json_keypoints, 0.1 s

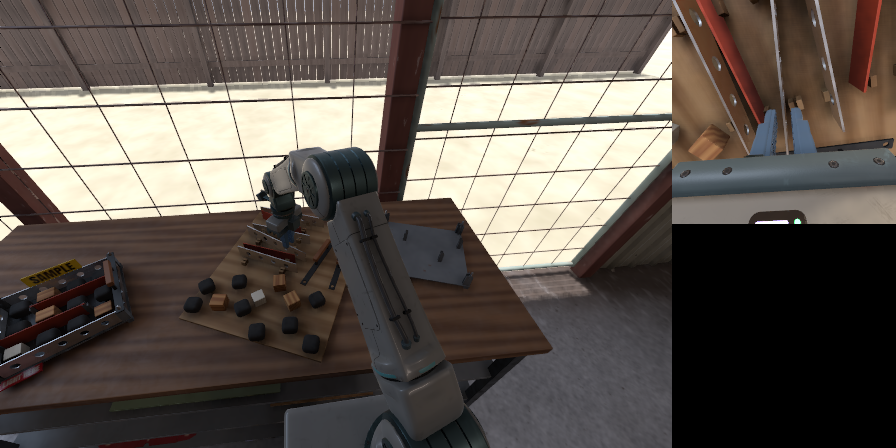R 630 209 930, -1 1 -100, 78 -62 -1, 15. Base. Camera 7 139 1565, 73 -10 -68, -13 -99 0
{"arm": {"points": [631.1, 208.5, 1049.9, 616.6, 220.3, 930.1, 644.3, 198.2, 929.8]}, "base": [0.0, 0.0, 0.000]}

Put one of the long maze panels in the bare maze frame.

{"arm": {"points": [630.7, 208.7, 1034.3, 616.4, 220.4, 914.5, 644.1, 198.4, 914.2]}, "base": [0.1, 0.0, 0.000]}
